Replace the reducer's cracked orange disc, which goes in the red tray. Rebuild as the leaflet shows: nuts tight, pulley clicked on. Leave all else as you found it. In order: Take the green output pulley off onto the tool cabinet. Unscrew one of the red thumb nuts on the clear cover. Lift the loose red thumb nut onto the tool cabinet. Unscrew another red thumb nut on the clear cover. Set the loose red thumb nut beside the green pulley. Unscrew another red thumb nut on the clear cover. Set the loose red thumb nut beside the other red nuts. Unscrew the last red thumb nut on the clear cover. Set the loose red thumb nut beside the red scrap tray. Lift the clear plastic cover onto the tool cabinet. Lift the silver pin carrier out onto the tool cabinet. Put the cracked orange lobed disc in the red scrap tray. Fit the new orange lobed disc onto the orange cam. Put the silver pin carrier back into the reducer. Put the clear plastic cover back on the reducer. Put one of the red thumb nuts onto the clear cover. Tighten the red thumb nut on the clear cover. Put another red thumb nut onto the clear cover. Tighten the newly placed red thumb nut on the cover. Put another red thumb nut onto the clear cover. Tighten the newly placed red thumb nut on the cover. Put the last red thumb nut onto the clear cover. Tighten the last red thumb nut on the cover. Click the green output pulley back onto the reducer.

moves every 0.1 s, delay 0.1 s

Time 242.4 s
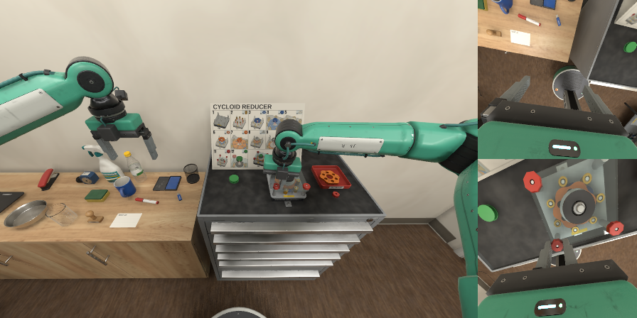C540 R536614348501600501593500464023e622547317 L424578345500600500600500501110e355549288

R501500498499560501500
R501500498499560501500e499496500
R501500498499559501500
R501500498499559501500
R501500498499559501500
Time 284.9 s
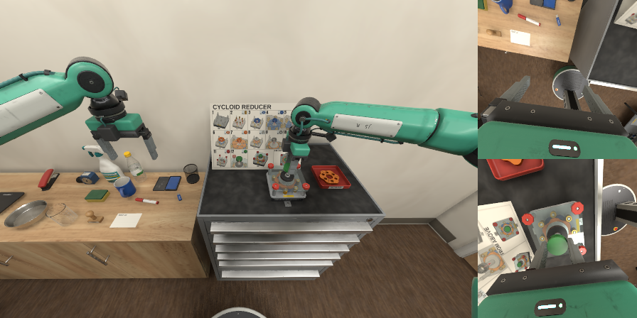C540 R550605362500600500499500400040e628543312 L424578346500600500600500501110e354549288

hold
hold
hold
hold
hold
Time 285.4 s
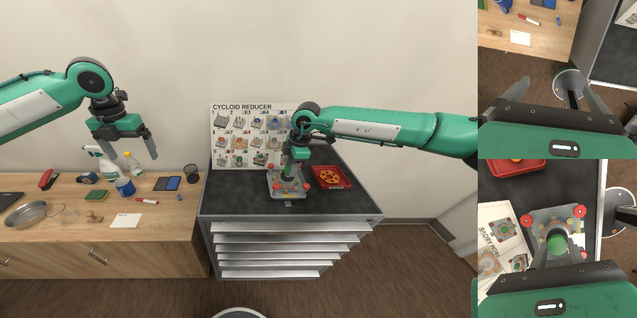C540 R551607362500600500501500400040e628544312 L424578345500600500600500501110e355549288

R500500500
hold
hold
R500499498
hold
hold
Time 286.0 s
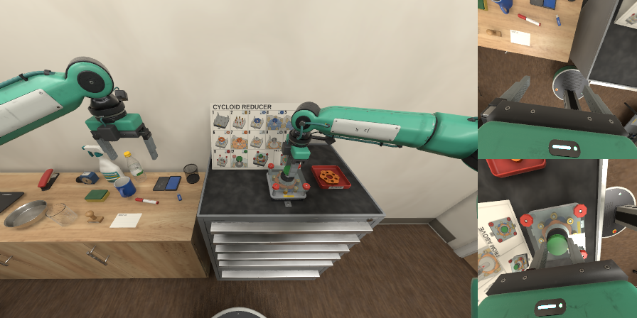C540 R550607362500600500500500400040e628544312 L424578345500600500600500501110e355549288

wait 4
R500500499
R500502499
R500504499
R501504499e497499502
R501504499
R500504499
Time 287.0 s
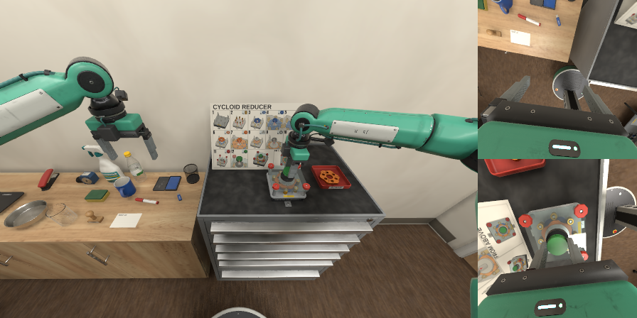C540 R550609362500600500500500400040e628544312 L424578345500600500600500501110e355549288

R500505499
R501504499
R501502499
hold
hold
R500501499
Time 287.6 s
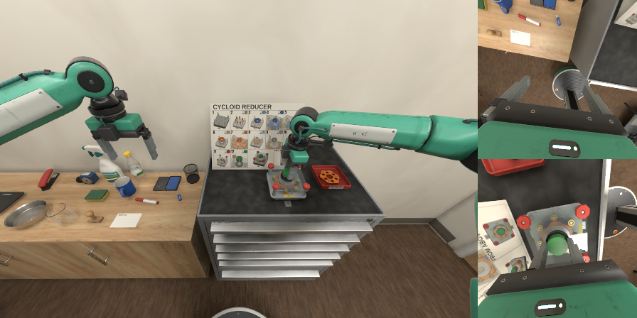C540 R550611362500600500500500400040e628545312 L424578346500600500600500501110e355549288

R500503499
R500506499
R501508499
R501510499
R501513499
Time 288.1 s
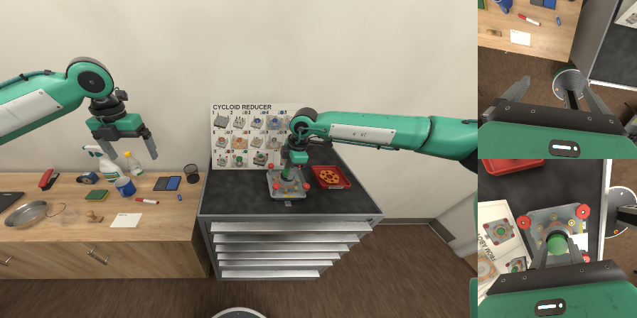C540 R550611362500600501501501400040e628545313 L424578346500600500600500501110e355549289

R501515499
R501500500
hold
hold
hold
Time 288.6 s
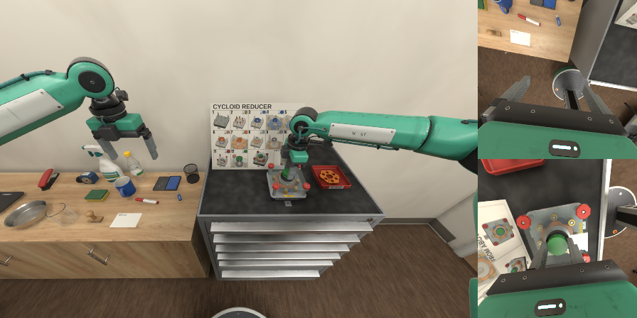C540 R550611362500600500501500400040e628545312 L424578346500600499600500501110e355549288

hold
hold
R501498498
R501497498
R500496499
R500497499
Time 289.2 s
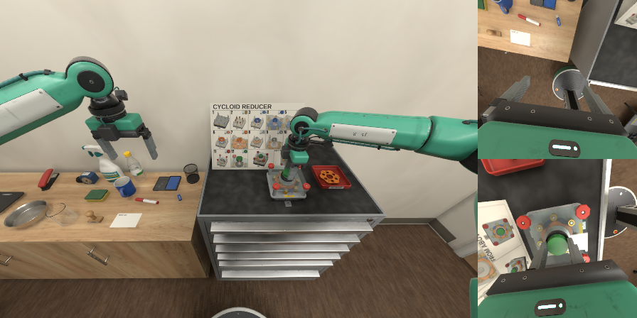C540 R550611362500600500500500400040e628545312 L424578345500600499600500501110e355549288

hold
hold
R500499499500500500516
R500500499
hold
R501498499
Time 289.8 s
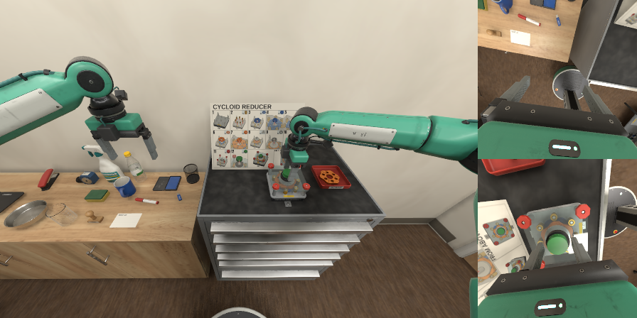C540 R550611362500600500500500400056e628545312 L424578345500600500600500501110e355549288

R501488499
R501477498
R503470496
R507467492
R513467487
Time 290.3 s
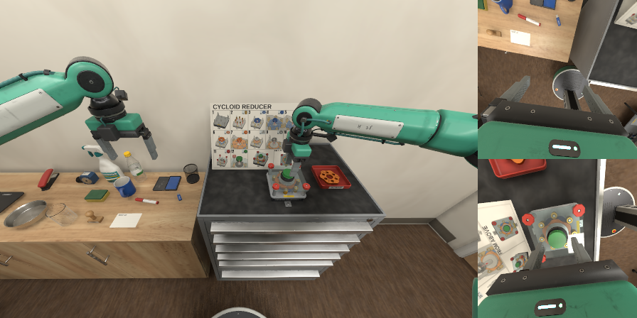C540 R551602361500600500500500400056e629542311 L424578345500600500600500501110e355549288

R520469481e514486482
R526472475e519488476
R528474472e522495473
R523481477
R515487485
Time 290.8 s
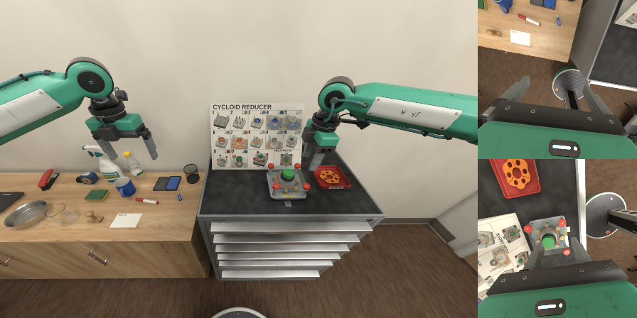C540 R563585350499600501500501400056e640536297 L424578346500600500600500501110e355549288

R507494493
hold
R500500499500500499500
hold
hold
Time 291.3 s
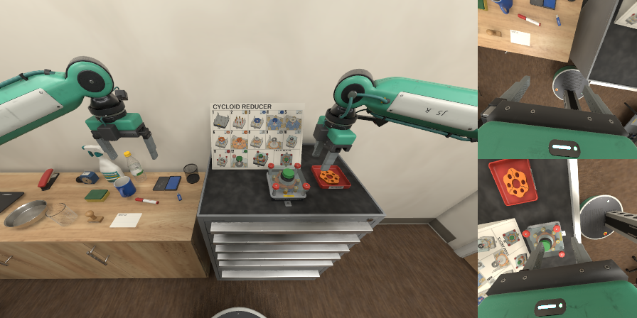C540 R565583347500600500501500400056e642536295 L424578346500600499600500501110e355549288

hold
hold
hold
R500499499
hold
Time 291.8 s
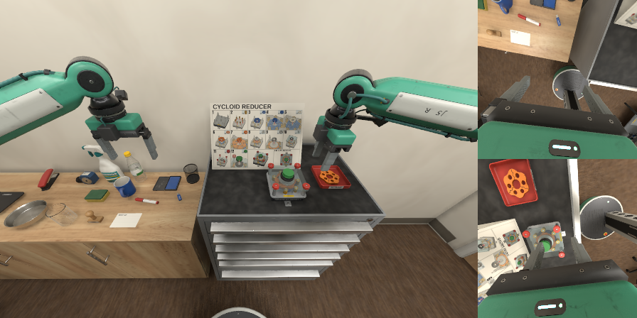C540 R565583347500600500500500400056e642536295 L424578346500600500600500501110e355549288

hold
hold
hold
hold
hold
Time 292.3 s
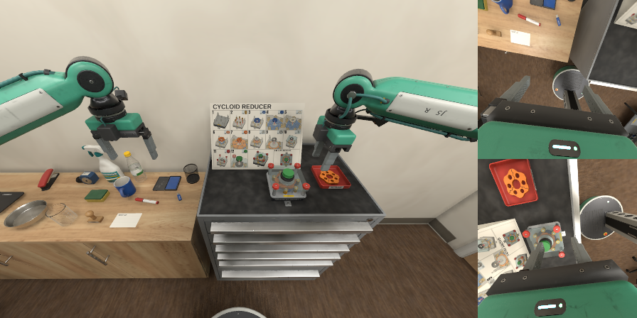C540 R565583347500600500500500400056e642536295 L424578346500600500600500501110e355549288

done
